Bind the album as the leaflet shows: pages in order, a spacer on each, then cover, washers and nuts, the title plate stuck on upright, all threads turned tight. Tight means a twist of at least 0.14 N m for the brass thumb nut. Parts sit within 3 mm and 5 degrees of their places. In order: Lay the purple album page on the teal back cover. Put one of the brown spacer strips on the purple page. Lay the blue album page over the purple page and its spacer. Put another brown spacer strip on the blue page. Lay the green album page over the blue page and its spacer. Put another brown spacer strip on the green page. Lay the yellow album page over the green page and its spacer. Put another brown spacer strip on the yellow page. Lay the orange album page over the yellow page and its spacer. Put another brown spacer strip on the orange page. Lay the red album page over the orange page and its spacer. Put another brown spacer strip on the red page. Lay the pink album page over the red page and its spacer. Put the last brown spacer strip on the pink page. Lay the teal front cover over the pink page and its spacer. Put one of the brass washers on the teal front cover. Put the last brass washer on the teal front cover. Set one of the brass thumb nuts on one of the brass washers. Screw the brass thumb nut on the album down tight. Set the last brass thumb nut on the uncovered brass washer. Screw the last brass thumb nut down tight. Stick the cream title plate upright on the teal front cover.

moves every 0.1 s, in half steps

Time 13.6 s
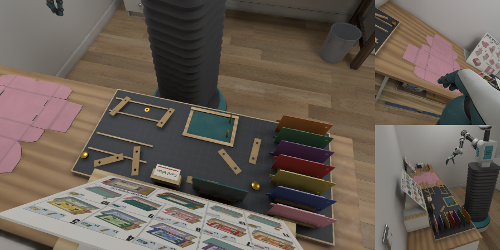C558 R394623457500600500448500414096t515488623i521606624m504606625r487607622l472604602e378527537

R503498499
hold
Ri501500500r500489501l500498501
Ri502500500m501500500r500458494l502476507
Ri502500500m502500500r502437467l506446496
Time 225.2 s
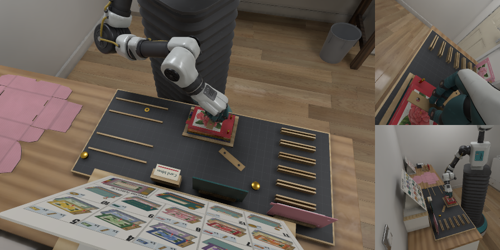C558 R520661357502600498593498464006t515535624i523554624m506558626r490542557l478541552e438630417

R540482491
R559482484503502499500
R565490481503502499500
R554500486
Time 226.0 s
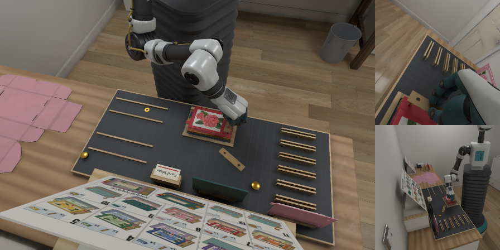C558 R533660353503600499592497462006t515535624i523554624m506558626r490542557l478541552e461638418

hold
hold
R501500503501496498500
R501504503501490496500
R499508502502488494500
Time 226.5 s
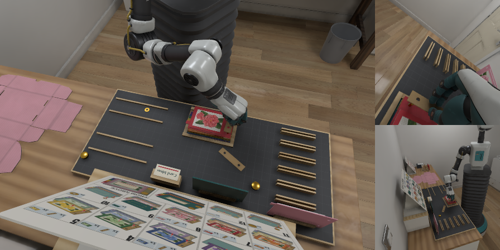C558 R533661353504600499593496464006t515535624i523554624m506558626r490542557l478541552e459638417

R499510502503488493500
R501508503502490494500
R501506503
R503506503
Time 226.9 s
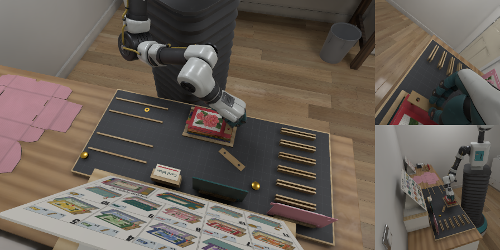C558 R533663353507600501595493470006t515535624i523554624m506558626r490542557l478541552e456636416

R502506501
R502506501
R502506501
hold
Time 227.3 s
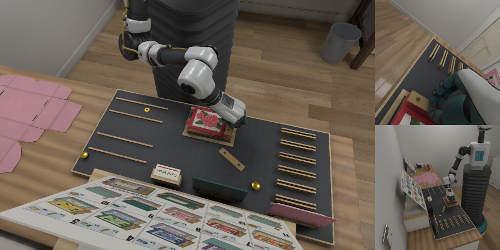C558 R533665353507600501595493471006t515535624i523554624m506558626r490542557l478541552e456637416

hold
hold
hold
hold
R501496503
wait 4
R500500500
R500504500
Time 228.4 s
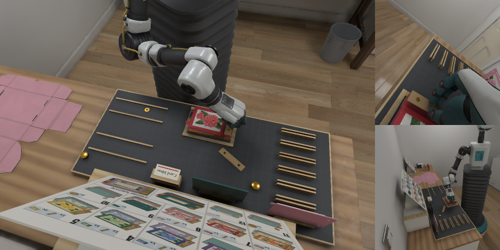C558 R533665353507600501595493470006t515535624i523554624m506558626r490542557l478541552e456637416

R500508500502498501500
R502508501
R502508501
hold
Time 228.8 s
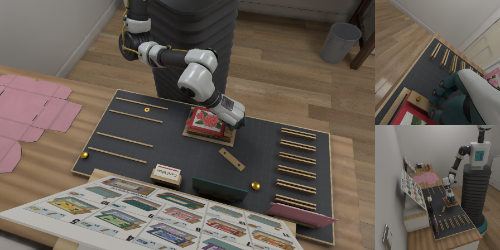C558 R533667353507600502596494471006t515535624i523554624m506558626r490542557l478541552e456637416

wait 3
R501498503
hold
R501500503
R502502501
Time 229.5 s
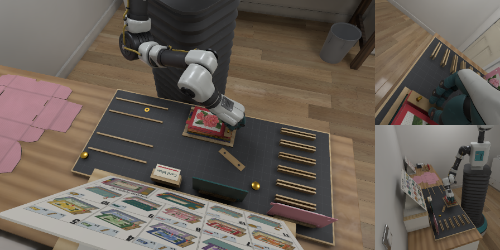C558 R533667353507600502596494471006t515535624i523554624m506558626r490542557l478541552e456637417

R502504501
hold
R501500503
R501498503
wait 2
Rt500503499i500501500m500497498r499500501l500500501
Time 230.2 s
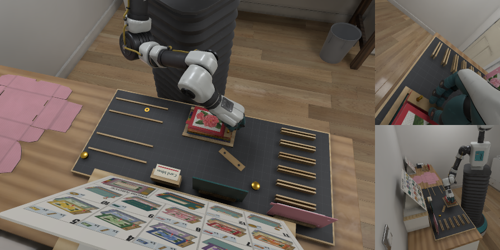C558 R533668353507600502596494471006t515535624i523554624m506558626r490542557l478541552e456637417

Rt500499500i500505501m500501499r500499502l501498502
Rt500495500i500509501m501505499r500499506l501498506
Rt500494501i500509501m501507500r500499504l500499504
Rr500500503l500500502
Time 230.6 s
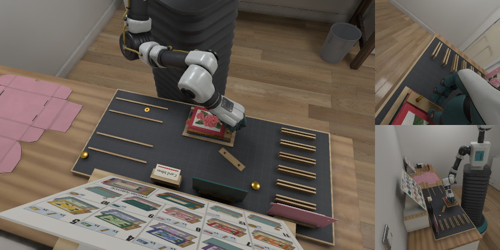C558 R533668353507600502596494471013t515533624i523561625m506561625r490541562l479539556e456637417

Rr500500502l500500502
R502496501r500500502
R502492501r500500502
R501484503r500500502l501500501
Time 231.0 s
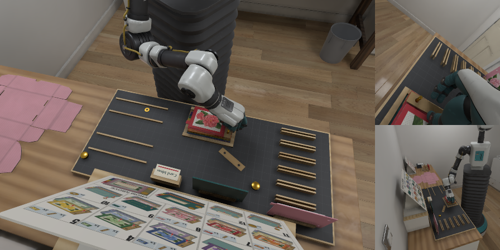C558 R533668353507600502596494471021t515529625i523565625m507565625r490541565l478539559e457637417

R501476503
R501470503l500500501
R502468501
R502474501
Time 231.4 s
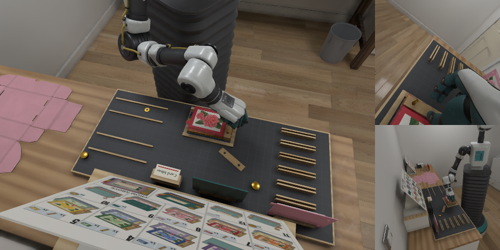C558 R533663353507600502596494471021t515529625i523565625m507565625r490541566l478539560e456636415

hold
hold
hold
R504492491503510499500t500502499
R507486477505518498500t500501500i500499500m500498500
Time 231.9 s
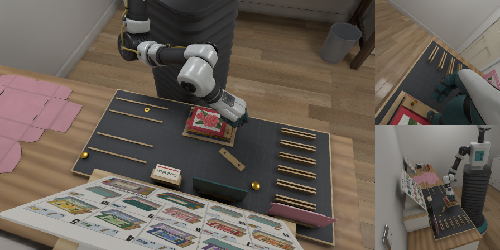C558 R533662353507600502595494471021t515529625i523565625m507565625r490541566l478539560e456636414

R510478461506528496500
R514474452508534495500
R516470446509540493500
R517472444508542490500
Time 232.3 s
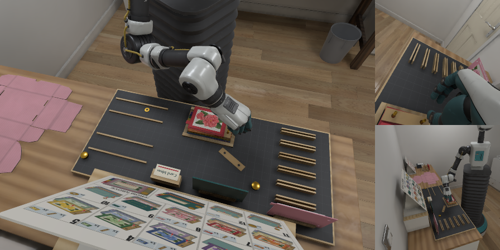C558 R535658345511599505588493453019t515530625i523564625m507563625r490541566l478539560e459635410

R517474442508542490500
R518476441506542489500
R519478439506540489500
R520482441506540489500
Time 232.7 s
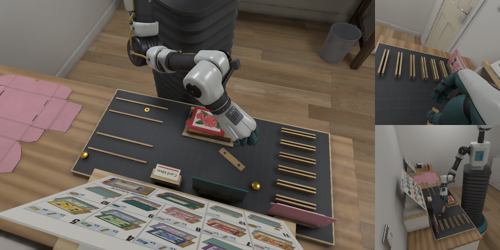C558 R539653332521598506568490427019t515530625i523564625m507563625r490541566l478539560e466634406

R521486439506542489500
R519488439504542489500
R519488439504542489500
R519488439505540487500
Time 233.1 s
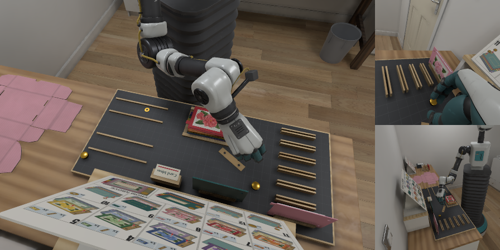C558 R542651321529596504548489413019t515530625i523564625m507563625r490541566l478539560e475633402

R519488439505540487500
R519488439503540486500
R519488439502542488500
R518488441504542489500
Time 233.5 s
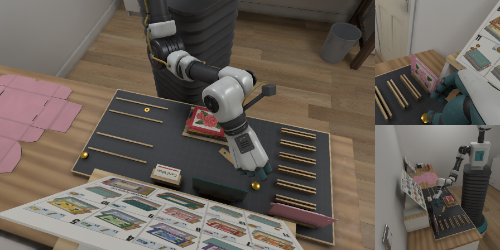C558 R547649307538592498518490402019t515530625i523564625m507563625r490541566l478539560e484630398

R518490441504542489500
R518492441505542487500
R517498442505540487500
R514500445505538487500
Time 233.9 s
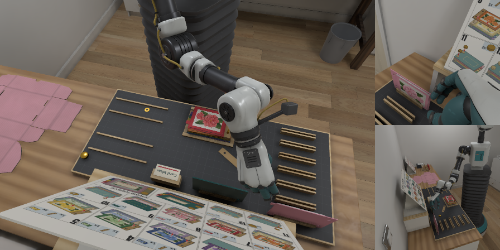C558 R550648296544589491494493400019t515530625i523564625m507563625r490541566l478539560e494625393

R512502456504532491500
R510502467503526493500
R506498483
R501496496501506498500
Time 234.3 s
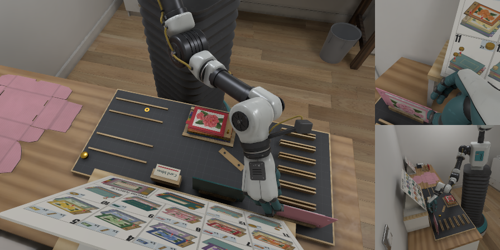C558 R552649286547587484473497404018t515530625i523564625m507562625r490541566l478539560e500620390

hold
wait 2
Rm499502501
R501502503
R506510502498500499500
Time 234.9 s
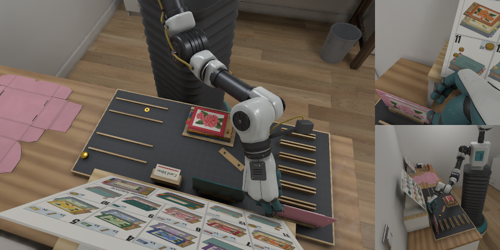C558 R553649286547587483472497404019t515530625i523564625m506563626r490541566l478539560e500619390

R510520502
R515534499500500500500
R519536494
R521532495m500502500
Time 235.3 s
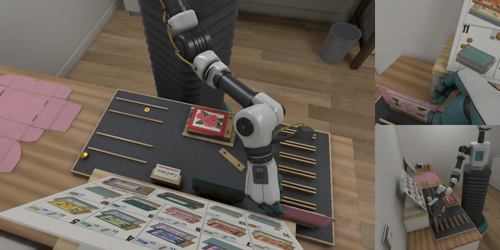C558 R555656286547587483472496404019t515530625i523564625m506563626r490541566l478539560e503618390

R518528496
R515522499m500500499
R510514502
hold
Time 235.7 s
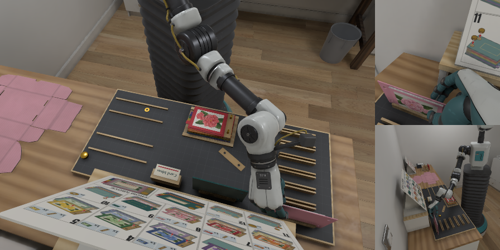C558 R558660285547587483472496404019t515530625i523564625m506564625r490541566l478539560e506616389

hold
hold
Rt500506500i500495500m501496501
hold
Rt500506500i500495500m500495500
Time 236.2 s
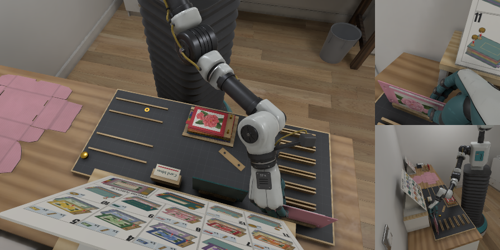C558 R558660285547587483472496404012t515534625i523560626m507561626r490541566l478539560e506616389

Rt500506500i500495500m500494500
Rt500506500i500495500m500494500
Rt500506500i500494500m500494500
Rt500503499i500498499m500498499
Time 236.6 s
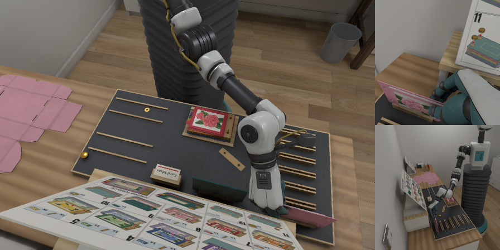C558 R558660285547587483472496404002t515538626i524555626m507555627r490541566l478539560e506616389

Rt500508497i499497498m499497498r500500499l501500499
Rt501513495i499496498m499495497r500500497l501500497
Rt501514495i499494498m499494497
Rr500500497l501500497
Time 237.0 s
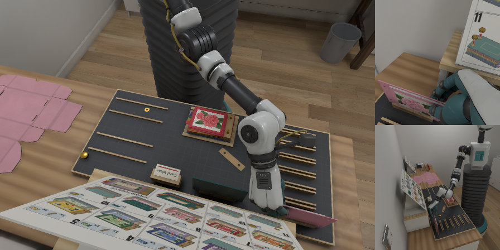C558 R558660285547587483472496404001t515540625i524555626m506556626r490540563l479539557e506616389

Rr500500497l501500497
hold
R499494502r500500497l500500498
R497494501
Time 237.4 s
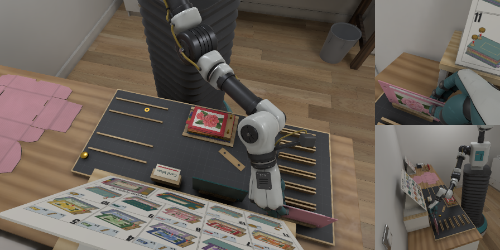C558 R558660285547587483472496404000t515540625i524555626m506555626r490540560l479539554e506616389

Rr500501497l500501498
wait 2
Rr499501498l500501499
R500492504498500499500
R499484504498500495500t501511496m500494497
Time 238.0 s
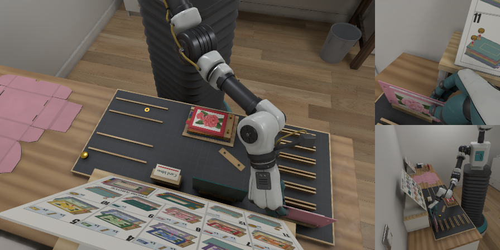C558 R558660284547586483472496404000t515540625i524555626m506555626r490542557l479541552e506616389

R498472506496500492500r500502499l500501499
R499458504497500490500
R500452506498500493500m500495498
R501454509500498496500
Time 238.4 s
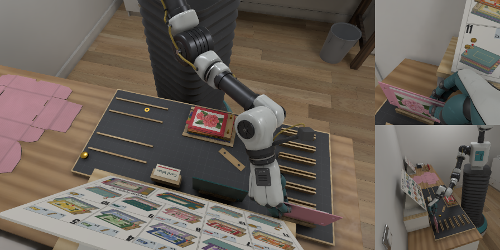C558 R558654285552584481472496404001t515540625i524555626m506555625r490543556l478542551e503618390

R502464511
hold
hold
hold
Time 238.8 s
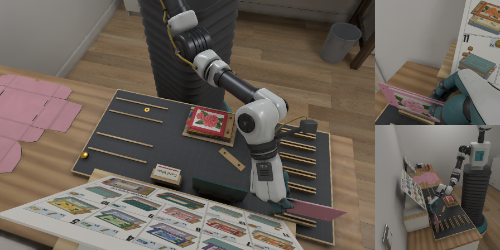C558 R558650286552583482472496404001t515540625i524555626m507555626r490543556l478542551e503619390

hold
R493492508507502498500
R484490515515502499500
R474488524528502500500
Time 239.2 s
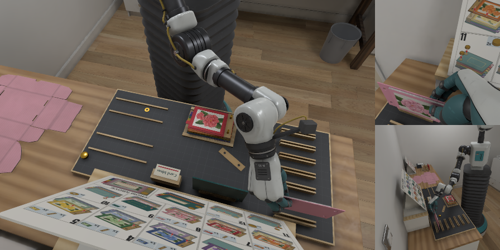C558 R556649287553584487472503404001t515540625i524555626m507555626r490543556l478542551e502619390

R467486532534500500500
R463484537539500498500
R459484540542498496500
R459484542543496495500
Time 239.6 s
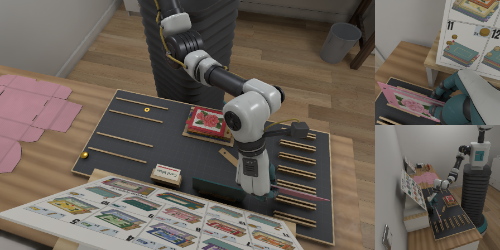C558 R549647295554583509472528408001t515540625i524555626m507555626r490543556l478542551e497618387

R454484543543496495500
R452488544543498495500
R450490543543498495500
R451492546541498494500
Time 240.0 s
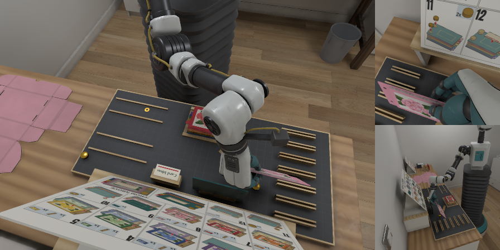C558 R540645304558575531475553419001t515540625i524555626m507555626r490543556l478542551e488617382

R450492548541500494500
R451498552543500495500
R453502553543500495500
R454508555543500495500
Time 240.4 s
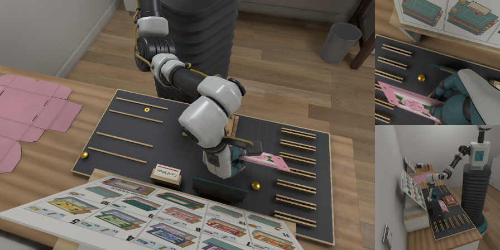C558 R531645314561562550477574436001t515540625i524555626m507555626r490543556l478542551e477615380

R452512561543502495500
R450516565541502494500
R446520570541504494500
R444522571541506494500t502510497
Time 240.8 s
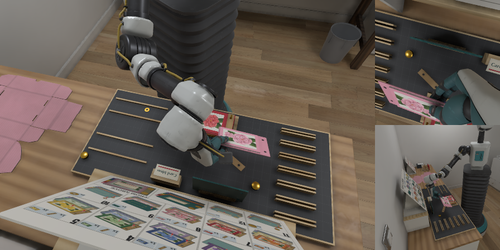C558 R523648325563546562479587456001t515540625i524555626m507555626r490543556l478542551e464616381

R442524576541508492500
R441526578541506492500
R441526578541506492500
R443526577540506491500
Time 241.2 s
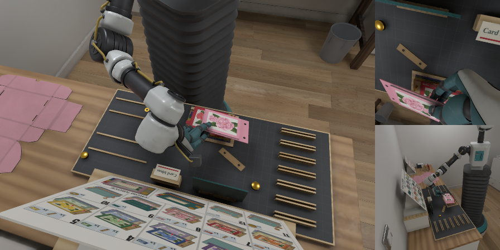C558 R511653342568522570483597485001t516539625i524555626m507555625r490543556l478542551e446614385

R447526574538508491500
R455522562533506491500
R465516547526506493500
R481508527
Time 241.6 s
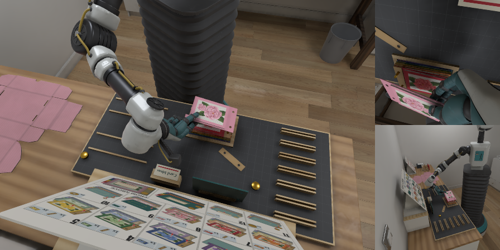C558 R504656352572505570488599504001t516539625i524555626m507555625r490543556l478542551e434611389

hold
hold
hold
hold
hold
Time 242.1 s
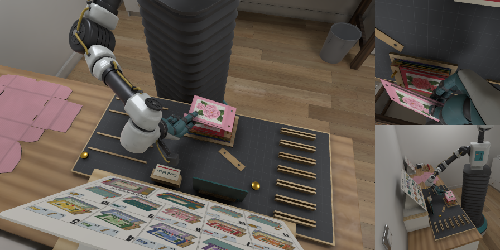C558 R503657353572504569489599506001t516539625i524555626m507555625r490543556l478542551e433610390

R503498503
hold
hold
hold
R502504501
